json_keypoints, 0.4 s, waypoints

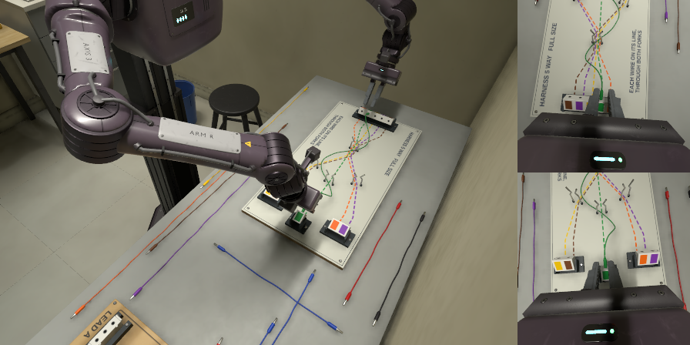R 520 -89 96, 0 49 -87, 100 0 0, 15. L 499 401 96, 0 -50 -87, -100 0 0, 15. Base. Camera 735 -578 772, -39 55 -74, 82 57 -1
{"right": {"points": [520.3, -148.7, 200.6, 502.9, -89.2, 96.4, 537.9, -89.4, 96.3]}, "left": {"points": [499.3, 460.7, 200.6, 481.6, 401.3, 96.4, 516.6, 401.1, 96.5]}, "base": [0.0, 0.0, 0.000]}

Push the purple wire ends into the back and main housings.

{"right": {"points": [445.5, -260.6, 239.9, 428.2, -220.6, 126.8, 462.6, -221.0, 126.6]}, "left": {"points": [433.7, 343.7, 239.8, 415.6, 303.6, 126.8, 450.6, 303.3, 126.7]}, "base": [-0.2, 0.2, 0.000]}
